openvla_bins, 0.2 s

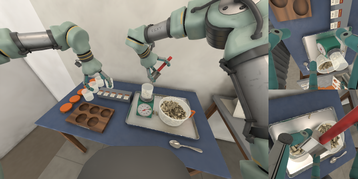R 131 -117 550, 53 37 76, 52 57 -64, 88, tips 0 -11 147, 66 41 145, -54 41 145. L -184 -32 500, 15 68 72, -13 -71 70, 96, tips 0 56 147, 48 -28 147, -49 -28 147. Base. Head 0 40. Camera 1368, 0 -76 -65

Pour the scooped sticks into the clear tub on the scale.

156 149 122 129 149 148 132 128 128 128 128 128 128 128 128 128 128 128 128 128 128 128 173 128 128 128 128 128 128 128 128 128 128 128 128 128 128
